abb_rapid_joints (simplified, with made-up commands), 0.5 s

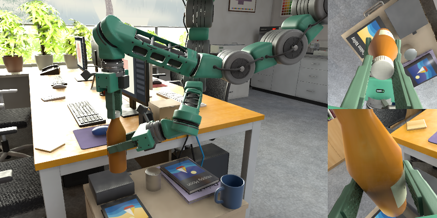R joints -37 -3 38 52 78 103 60, 534 -115 856, 60 -71 -35, -76 -65 1, 58. L joints -33 40 16 54 125 141 97, 528 -106 951, 1 0 -100, -87 -49 -1, 31. Torso joints 296. Base. Camera 889 515 1193, -64 -71 -29, -74 67 0
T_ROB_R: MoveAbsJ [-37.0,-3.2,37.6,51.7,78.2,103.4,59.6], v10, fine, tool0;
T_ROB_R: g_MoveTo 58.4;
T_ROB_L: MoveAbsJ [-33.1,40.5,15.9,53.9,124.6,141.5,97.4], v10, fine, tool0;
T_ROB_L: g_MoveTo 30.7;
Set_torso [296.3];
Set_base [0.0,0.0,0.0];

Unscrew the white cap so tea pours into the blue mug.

T_ROB_R: MoveAbsJ [-36.8,-3.2,37.5,51.9,78.4,103.0,60.1], v10, fine, tool0;
T_ROB_R: g_MoveTo 48.7;
T_ROB_L: MoveAbsJ [-32.9,43.3,10.7,56.9,122.8,144.4,142.4], v50, fine, tool0;
T_ROB_L: g_MoveTo 0.0;
Set_base [-0.1,0.0,0.0];
